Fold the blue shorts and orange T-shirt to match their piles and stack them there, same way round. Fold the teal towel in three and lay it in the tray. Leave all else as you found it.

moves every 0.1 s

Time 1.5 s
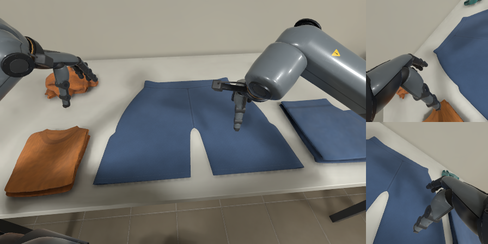C549 R540590342500600500523500597096t517487622i529606624m506607625r482607621e610561274 L425578353500600500478500402096t517513622i529394623m506393625r482393621e379575262 E513548

hold
E490499
E467495
E434491
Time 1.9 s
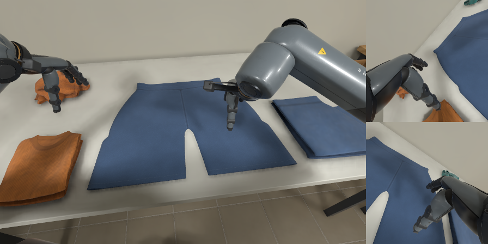C549 R535590344500600500519500598096t517487622i529606624m506607625r482607621e608561279 L420578350500600500482500402096t517513622i529394623m506393625r482393621e378575257 E510548

E402487
E381484
E374483
E384484
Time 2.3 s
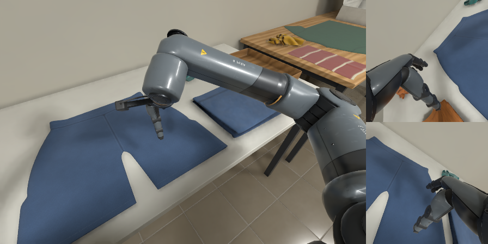C545 R480591347500600500472500596096t517487622i529606624m506607625r482607621e575562321 L375580301500600500528500404096t517513622i529394623m506393625r482393621e379576198 E484545

E409488
E445493
hold
hold
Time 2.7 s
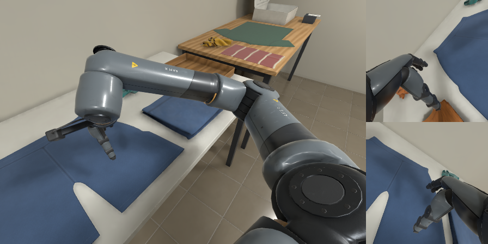C543 R445592335500600500444500583096t517487622i529606624m506607625r482607621e543563340 L359580258500600500557500418096t517513622i529394623m506393625r482393621e395577162 E465542

hold
hold
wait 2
B501500500
B509500500
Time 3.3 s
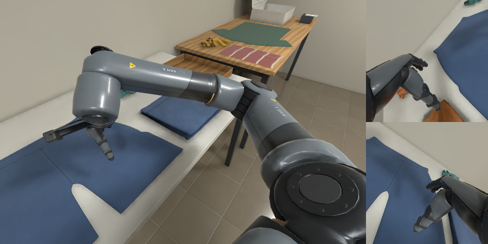C542 R444592335500600500443500582096t517487622i529606624m506607625r482607621e542563340 L359580257500600501557501418096t517513622i529394624m506393625r482393621e395577162 E465542

B524500500
B540500500
B548500500
B549500500
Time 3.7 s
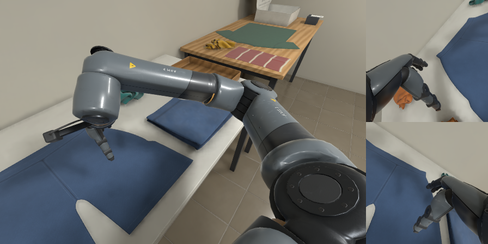C543 R445593334500600500444500583096t517487622i529606624m506607625r482607621e544563337 L359581257500600500557500418096t517513622i529394623m506393625r482393621e398577158 E465542

B542500499
B529500499
B512500500
hold
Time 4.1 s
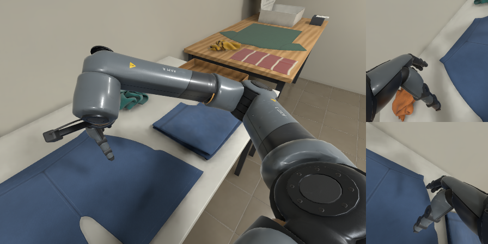C543 R445593334500600500443501583096t517487622i529606623m506607625r482607621e543563339 L359581257500600500557500418096t517513622i529394623m506393625r482393621e396577161 E465542

hold
hold
hold
hold
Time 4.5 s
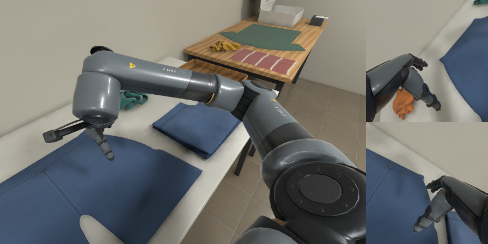C543 R444592334500600500443500582096t517487622i529606623m506607625r482607621e542563340 L359581257500600500557500418096t517513622i529394623m506393625r482393621e395577161 E465542

hold
hold
hold
hold
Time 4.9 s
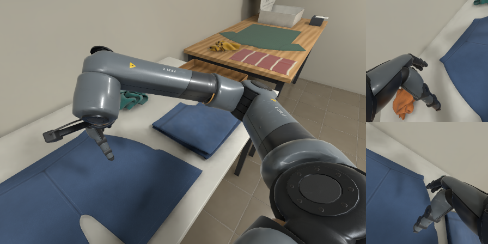C543 R444592335500600500443500582096t517487622i529606623m506607625r482607621e542563340 L359580257500600500557501418096t517513622i529394623m506393625r482393621e395577162 E465542

L497501506500505500500t500498501i500502501m500502500r500503500
L495501512500510500500t500494502i500503501r501506500
L493502515500512500500t500499500i500502500m500502500r500502500
L493503516500513500500t500497501i499506501m500505500r500505500
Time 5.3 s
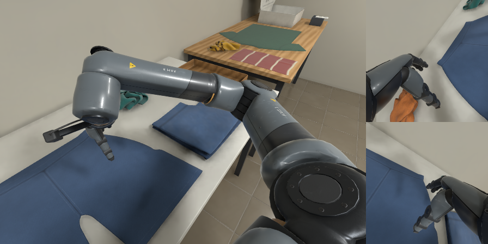C543 R444592335500600500443500582096t517487622i529606623m506607625r482607621e542563340 L357581262500600500545500410096t517509623i529397624m506395625r482397621e393575164 E465542

L493504517500514500500t500496500m500505500
L494505518500514500500t500492501i499506500m500505500r500505500
L494506519500515500500i500505500m500505500r500505500
L493507520501515500500t500496500i500504500m500505500r500505500
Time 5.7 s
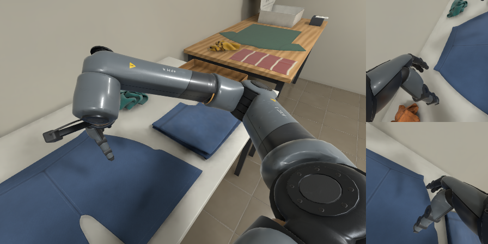C543 R444592335500600500443500582096t517487622i529606623m506607625r482607621e542563340 L354584271500600499523500403082t517502624i528405625m506402624r483404621e388573170 E465542

L494509521501515500500t500497500i500505500m500505500r500505500
L494509522501516500500t500496500m500505500r500505500
L494510522500516500500t500496500i500504500m500505500r500505500
L495512522500516500500t500496500i500505500m500505500r500505500
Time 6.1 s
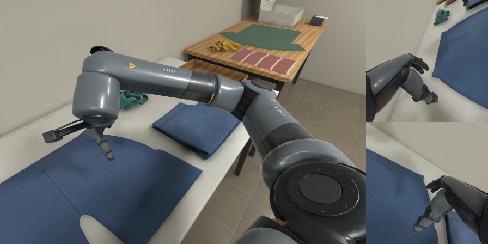C543 R444592335500600500443500582096t517487622i529606623m506607625r482607621e542563340 L351588281500600499498499400071t517497624i527410625m506409624r484410621e384572180 E465542

L496515523501515500500t500496500m500505500r500504500
L497517523501515500500t500496500i500504500m500505500r500505500
L497518523500515500500t500496500i500503500m500505500
L497519523500514500500t500496500i500504500m500505500r500504500
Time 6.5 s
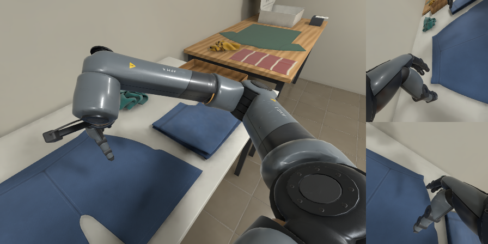C543 R444592335500600500443500582096t517487622i529606623m506607625r482607621e542563340 L350595290500600499478500403062t517493624i527415625m506414625r484415621e381575192 E465542

L498521522501514500500t499496500m500504500
L499521521501513500500t499496500i500504500m500504500r500503500
L499520520501512500500t500496500
L499518518500511501500m500501500r500502500
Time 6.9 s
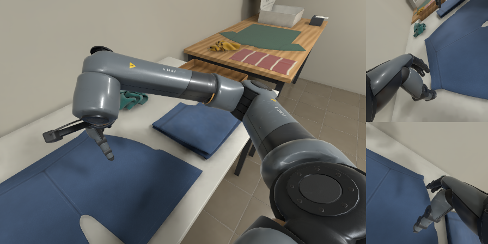C543 R444592335500600500443500582096t517487622i529606623m506607625r482607621e542563340 L350605301501600500456500410052t517488624i527420625m506419625r484419621e381577205 E465542

L500511511500506501500t501489499i500506499m500503499
L500503504t500499500i500501500m500501500
Li500499500
hold
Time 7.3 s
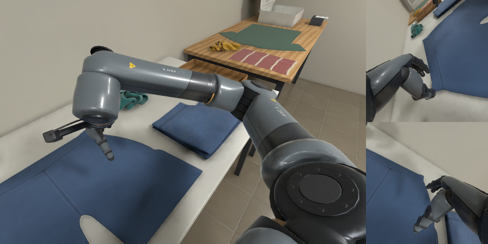C543 R444592335500600500443500582096t517487622i529606623m506607625r482607621e542563340 L350607303500600500453500412048t517485624i526421625m506420624r484420621e381577209 E465542

Lm500499500
hold
Le498495497
L501500500e494483492
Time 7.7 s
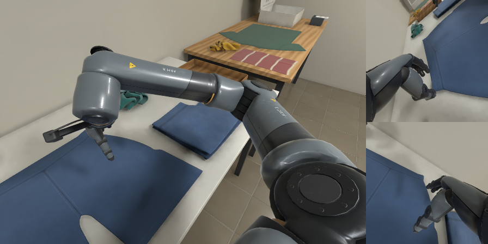C543 R444592334500600500443500582096t517487622i529606623m506607625r482607621e542563340 L350607302500600500453500412050t517486624i527420625m506420624r484420621e381577208 E465542

Le492475489
Le492474492
Le494475493
Le495475495
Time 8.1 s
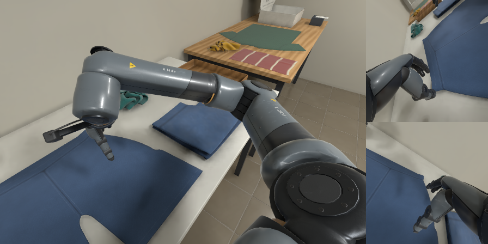C543 R444592335500600500443500582096t517487622i529606623m506607625r482607621e542563340 L350607303499600500453500412050t517486624i527420625m506420624r484420621e378566204 E465542

L501500500e496475496
L501500500500500499500e497474498
Le498481501
hold
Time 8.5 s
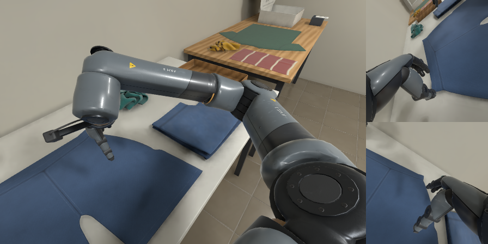C543 R444592335500600500443500582096t517487622i529606623m506607625r482607621e542563340 L350607303500600500453500412050t517486624i527420625m506420624r484420621e376556204 E465542

hold
hold
hold
L502512499
L504524499
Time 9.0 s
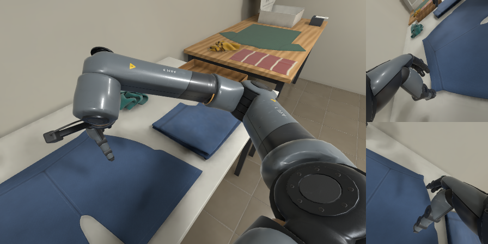C543 R444593335500600500443500582096t517487622i529606623m506607625r482607621e542563340 L350610302500600500453500412050t517486624i527420625m506420624r484420621e376556203 E465542

L505528500e501506498
L505526500
L504515500
L502505500
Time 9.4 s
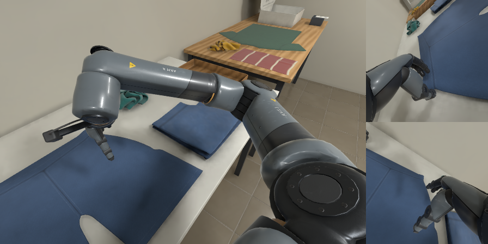C543 R444592334500600500443500582096t517487622i529606623m506607625r482607621e542563340 L352619302500600500453500412050t517486624i527420625m506420624r484420621e377559203 E465542

hold
hold
hold
L500501500
L500503500
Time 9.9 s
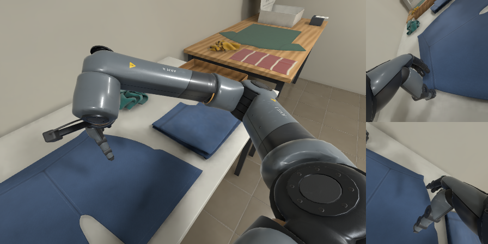C543 R444592335500600500443500582096t517487622i529606623m506607625r482607621e542563340 L352620302500600500453500412050t517486624i527420625m506420624r484420621e377559203 E465542

L500504500
L500504500
L500504500
L501504500
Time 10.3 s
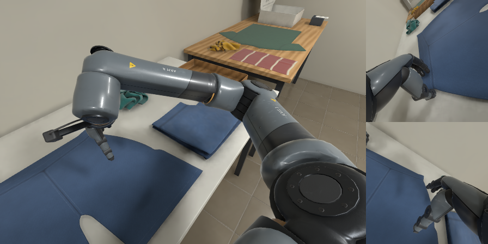C543 R444592335500600500443500582096t517487622i529606623m506607625r482607621e542563340 L352622302500600500453500412050t517486624i527420625m506420624r484420621e377560204 E465542

L501504500
L500504500
L500504499
L500505500
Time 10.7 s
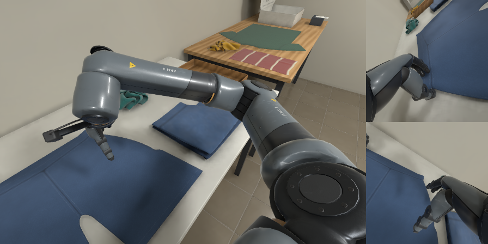C543 R444592335500600500443500582096t517487622i529606623m506607625r482607621e542563340 L352623302500600500453500412050t517486624i527420625m506419624r484420621e377561204 E465542

L500505500
L500500500
hold
hold
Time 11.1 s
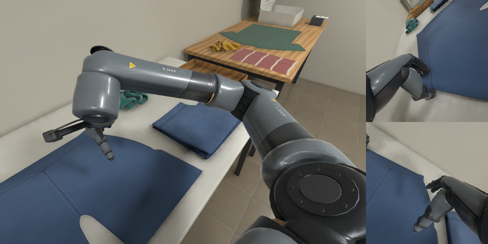C543 R444592335500600500443500582096t517487622i529606623m506607625r482607621e542563340 L352624303500600500453500412050t517486624i527420624m506420624r484420621e377561204 E465542

Lm500500501
Li500499501
hold
Li500499500
L500501499500500500500
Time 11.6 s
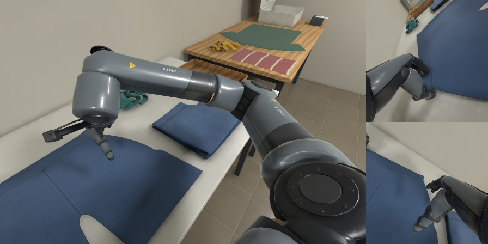C543 R444592335500600500443500582096t517487622i529606623m506607625r482607621e542563340 L352623303500600500453500412050t517486624i527420625m506420625r484420621e377561204 E465542

L500502499501500500500
L500502499502500499500
L500502499502500499500
L499503500502500499500
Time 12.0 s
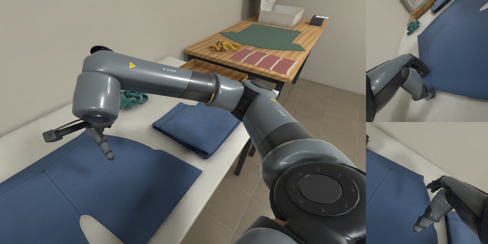C543 R444592335500600500443500582096t517487622i529606623m506607625r482607621e542563340 L352624302501600503453503412050t517487624i527420625m506420625r484420621e377561203 E465542

L500502500502500499500t500499500m500501500
L500503500501500499500t500497500i500501500r500505500
L500503501t501489499i500506500m500503499r501506500
L501503502t501480497i499510499m500506499
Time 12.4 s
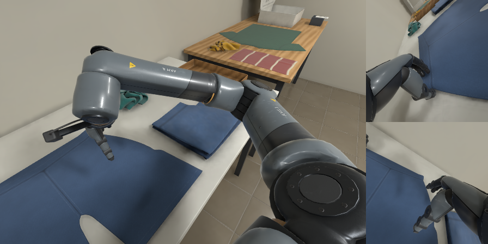C543 R444592335500600500443500582096t517487622i529606623m506607625r482607621e542563340 L352624303502600504453505412043t517482623i526423625m506422624r485424621e377562203 E465542

Lt502469493i499517497m500510498r500503500
L501502502t502472491i499517496m500511497r500505500
L501502501t501483494i499514497m500510498r501507500
L501502501t500498501i500505500m500507500r501508500
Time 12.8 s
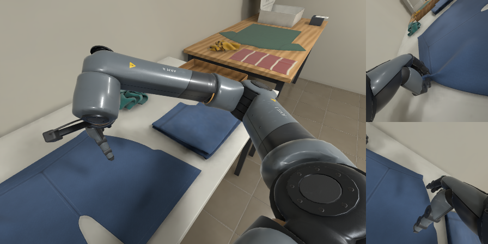C543 R444592335500600500443500582096t517487622i529606623m506607625r482607621e542563340 L353624303502600505453505412004t519455617i525438622m506432622r485430621e377562203 E465542

Lt499506504i500501501m500503501r501506500
L500502502t500507503i500499501m500501501
L500503502t499509503i500497501m500500501r500501500
L501503502t499512503i501494502m500498502r500497500
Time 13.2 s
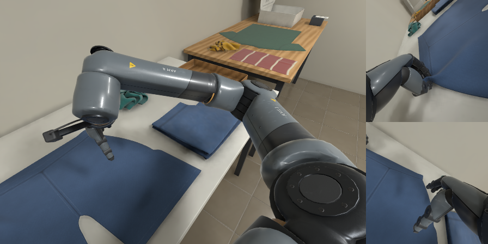C543 R444592335500600500443500582096t517487622i529606623m506607625r482607621e542563340 L353624304502600505453505412011t518465622i525439623m506435623r486435621e377562204 E465542

L501503502t499509503r500499500
L501503502t499506502i500496502m500500502
L501504501i500497501m500500501
L501504501t499500500i500499500r500504500
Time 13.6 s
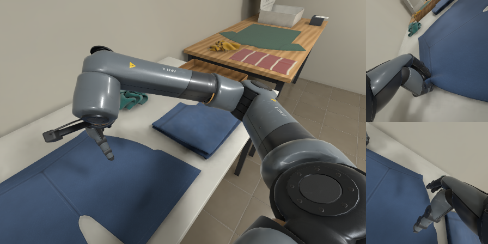C543 R444592335500600500443500582096t517487622i529606623m506607625r482607621e542563340 L353624305502600505453505412019t517470623i525435625m506435625r486435621e377562204 E465542

L500504501t501489498i500505499m500503499r501506500
L501504502t502478493i499511497m500506498
L501503502t504469487i499517494m500509497
L500502501t503475488i499515494m500508497r500502500
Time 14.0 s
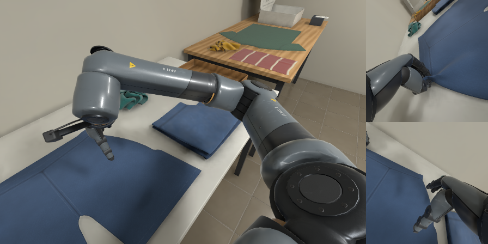C543 R444592335500600500443500582096t517487622i529606623m506607625r482607621e542563340 L354624306502600505453505412001t517458620i525441623m506439623r486440621e377563204 E465542

L500502501r500502500
L501502502i499515494m500507497r500502500
L501503502t504477488i499516494r500502500
L501503502m500507498
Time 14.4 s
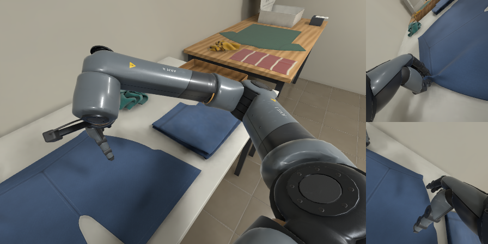C543 R444592335500600500443500582096t517487622i529606623m506607625r482607621e542563340 L354624306502600505453505412000t517457621i525441623m506440623r487443621e377563205 E465542

L501503502m500507498
L501503502t504476488i499517494m500507498r500501500
hold
Lm500508497r500502500
Lt504474487i499518493
L500503501
Lm500508497r500501500
hold
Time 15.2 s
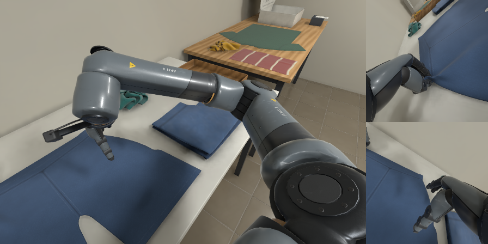C542 R444592335500600500443500582096t517487622i529606623m506607625r482607621e542563340 L354624307502600505453505412000t517458621i525442624m506442623r487445621e377563205 E465542

hold
Lt504473486r500501500
R498501498499500500500
R496502493497499501500
R494504486494498503500e500500500
R491505477490497504500e498499500
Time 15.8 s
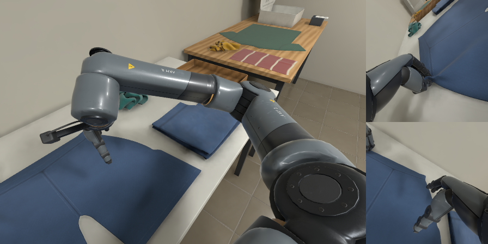C543 R443593331498600495442503582096t517487622i529606623m506607625r482607621e542563340 L354624307502600505453505412000t517458621i525441624m506442624r487446621e377563206 E465542

R489505470487497505500e496501500
R488504462483497505500e494502500
R487503454480497506500e494502500
R487501448476498506500e492503499
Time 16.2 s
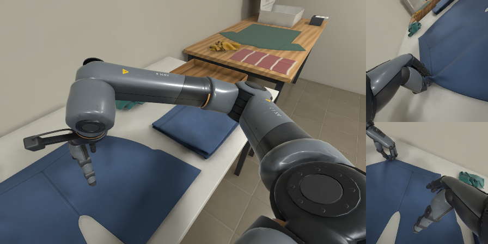C543 R437595313491595471438517576096t517487622i529606623m506607625r482607621e539564340 L354624307502600505453505412000t517458621i525441624m506442624r487446621e377563205 E465542

R489497441471499505500e492504499 Li498519492
R490491437467500505500e492503499
R492485434464501503500e491503499
R494479433460503500500e489504498
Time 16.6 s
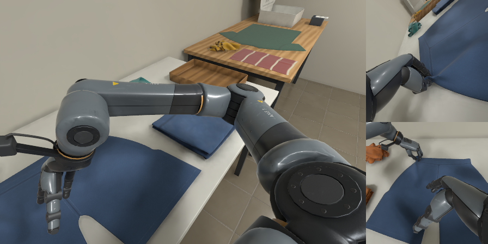C542 R433590284485571431436546561096t517487622i529606623m506607625r482607621e535565340 L354624307502600505453505412000t517458621i525442624m506442624r487446621e377563205 E465542

R495472436457506496500e489505498
R495465440454508493500e489505498
R494459447452510489500e490506498
R492457457450511483500e488505497
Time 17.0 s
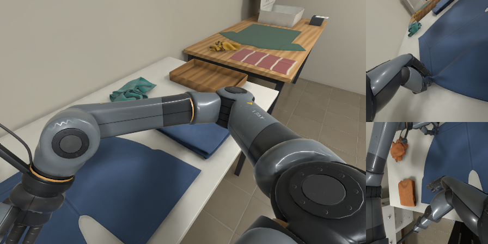C542 R430573257478514403448582524096t517487622i529606623m506607625r482607621e529567339 L354624307502600505453505412000t517458621i525441624m506442624r487446621e377563206 E465542

R487458468450513478500e488505497 Lm500508496
R481461479450515473500e487506496
R476468488450515469500e487506496
R470478497451516465500e487505496
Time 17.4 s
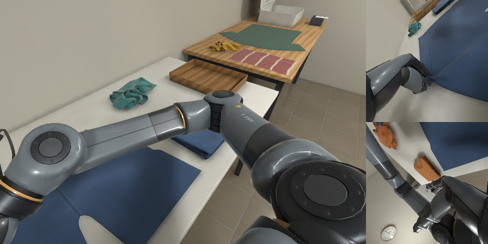C542 R423556247457463418477593470096t517487622i529606623m506607625r482607621e523568338 L354624307502600505453505412000t517458621i525442624m506442623r487446621e377563206 E465542

R466490505453517461500e486504495
R464502509455517459500e487505495
R465512511457517458500e487504495
R467520512460517458500
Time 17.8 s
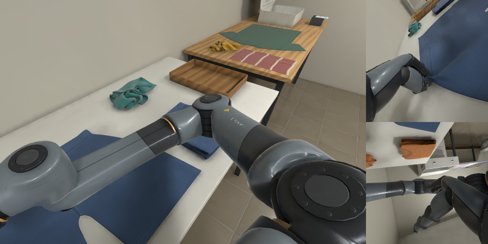C542 R405554251412463471510547412096t517487622i529606623m506607625r482607621e517570335 L354624307502600505453505412000t517458621i525442624m506442623r487446621e377563206 E465542

R472526510463517458500
R478530507466516459500e487500495
R485532503470515460500e487499495
R492532499473514461500e487498495
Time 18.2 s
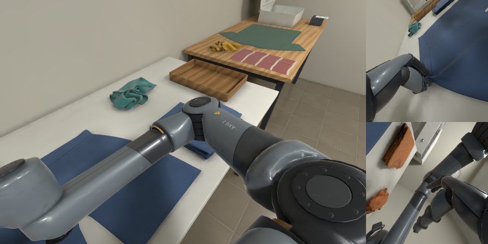C542 R395568255401517500498493400096t517487622i529606623m506607625r482607621e511570333 L354624307502600505453505412000t517458621i525442624m506442623r487446621e377563206 E465542

R499532495476513463500e487496495
R506531491479511464500e489496496
R512528487482509466500e489498495
R516526485485508468500e489498495 Lm500508497
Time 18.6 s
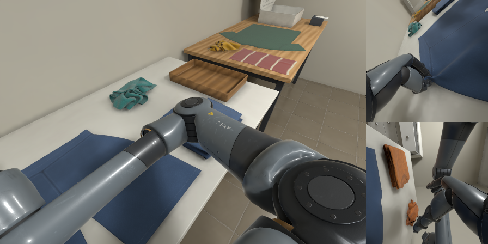C542 R397582252421561503473470408096t517487622i529606623m506607625r482607621e506569331 L354624307502600505453505412000t517458621i525442624m506442623r487446621e377563206 E465542

R519523484488507470500e489496495
R522521484490505472500e492498496
R523518484492504474500e492498496
R523515486494504477500e492497496
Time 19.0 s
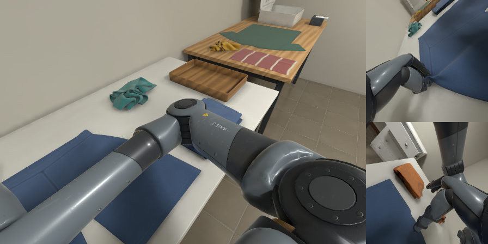C542 R408594244460591494449472418096t517487622i529606623m506607625r482607621e502568329 L354624307502600505453505412000t517458621i525442624m506442624r487446621e377563206 E465542

R522512488496503480500e494497497
R520509489496501483500e495498497
R517507491497501486500e496498498
R513505494499501489500e496499498
